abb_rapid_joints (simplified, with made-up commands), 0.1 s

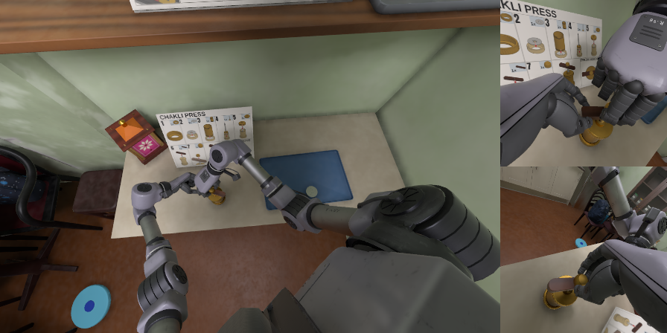R joints 13 -3 85 -146 93 99, 443 -46 173, 0 0 -100, 8 100 0, 19, tips 15 30 124, 22 65 125, 5 64 125, -12 41 58, -27 39 53. L joints 35 -4 34 -133 81 136, 487 -19 150, -62 -36 -70, -61 78 14, 6, tips 15 -32 124, 22 -62 125, 5 -45 63, -12 -43 56, -28 -40 51. Torso joints 626. Base. Camera 201 -38 913, 26 -25 -93, -68 -73 0
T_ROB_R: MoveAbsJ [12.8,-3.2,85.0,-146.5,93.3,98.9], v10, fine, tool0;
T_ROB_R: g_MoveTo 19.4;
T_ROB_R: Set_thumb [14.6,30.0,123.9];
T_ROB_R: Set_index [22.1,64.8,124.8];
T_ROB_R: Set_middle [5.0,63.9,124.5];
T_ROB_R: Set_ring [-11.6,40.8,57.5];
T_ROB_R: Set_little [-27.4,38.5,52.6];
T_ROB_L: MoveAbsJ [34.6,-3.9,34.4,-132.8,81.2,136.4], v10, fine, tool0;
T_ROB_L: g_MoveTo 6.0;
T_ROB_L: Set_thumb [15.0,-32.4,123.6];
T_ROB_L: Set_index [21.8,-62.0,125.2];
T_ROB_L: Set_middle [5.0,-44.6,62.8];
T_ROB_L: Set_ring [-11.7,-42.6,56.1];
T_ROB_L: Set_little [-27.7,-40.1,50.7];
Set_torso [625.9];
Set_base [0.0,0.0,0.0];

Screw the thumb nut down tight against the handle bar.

T_ROB_R: MoveAbsJ [4.8,-4.8,95.9,-153.6,81.2,121.7], v500, fine, tool0;
T_ROB_R: g_MoveTo 4.7;
T_ROB_R: Set_thumb [16.6,38.5,121.9];
T_ROB_R: Set_index [22.1,60.8,123.7];
T_ROB_R: Set_middle [5.0,60.8,123.1];
T_ROB_R: Set_ring [-11.5,41.3,56.5];
T_ROB_R: Set_little [-27.4,39.5,51.1];
T_ROB_L: MoveAbsJ [34.5,-3.9,34.5,-132.9,81.2,136.4], v10, fine, tool0;
T_ROB_L: g_MoveTo 0.0;
T_ROB_L: Set_thumb [21.5,-61.4,111.5];
T_ROB_L: Set_index [19.8,-32.1,110.2];
T_ROB_L: Set_middle [5.0,-44.4,63.3];
T_ROB_L: Set_ring [-11.5,-42.7,56.1];
T_ROB_L: Set_little [-27.3,-39.4,51.3];
Set_base [0.0,0.1,0.0];
